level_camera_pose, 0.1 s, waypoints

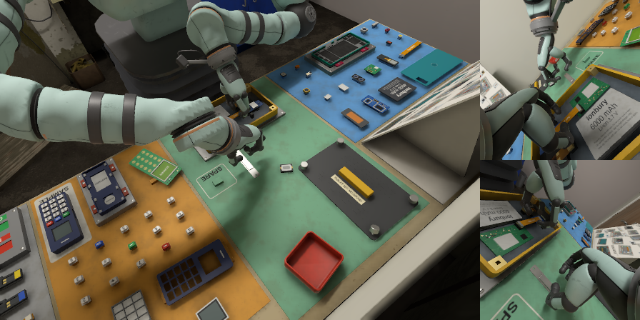R -26 478 361, 0 100 0, 80 0 60, 11, tips 14 23 90, 14 56 91, 5 36 62. L -46 474 490, 5 100 -7, -57 8 82, 10, tips 14 -24 90, 14 -55 92, 5 -36 62. Base. Camera 500, -7 80 59, 100 9 0
R494619340500600500580500560011t500500500i500500500m500500500 L489618372505600493443508582010t500500500i500500500m500500500 B500500500

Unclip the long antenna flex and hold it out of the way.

R494619340500600499580500560012m500501499 L489620373505600493443508582009t500500501
